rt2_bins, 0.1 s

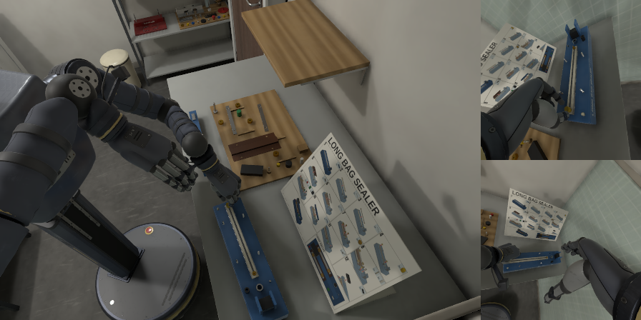R 438 29 440, 0 0 -100, 100 0 0, 96, tips 15 -12 123, 21 106 124, 4 106 125, -13 107 122, -28 104 102. L 489 151 111, 0 0 -100, -92 38 0, 7, tips 15 -31 125, 15 -62 125, 7 -44 71, -10 -41 62, -22 -39 59. Camera 728 -245 931, -24 55 -80, 95 30 -8

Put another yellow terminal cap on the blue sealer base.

0 128 128 128 128 128 128 0 128 128 128 128 128 128 128 128 128 128 128 128 128 128 128 128 128 130 128 128 128 226 128 129 128 128 126 128 128 128 128 128 128 128 128 128 128
